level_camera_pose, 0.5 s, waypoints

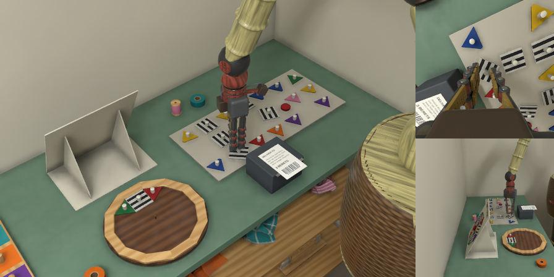R 31 1000 1062, 0 100 -1, -31 0 95, 24. Camera 1066, -3 68 73, 100 5 0
R508750515500600499469500595024

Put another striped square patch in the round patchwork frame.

R510750517500600500469500595024
